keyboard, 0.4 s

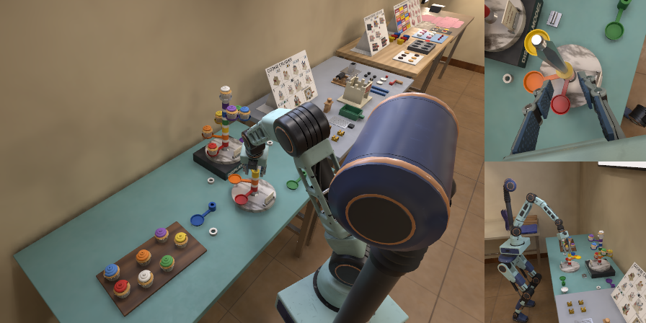R 83 820 914, 7 91 42, 98 0 -18, 48. Base. Camera 996, 3 64 76, 100 -4 0

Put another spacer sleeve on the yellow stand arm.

> a43 r3 s74 k5 e1 j1
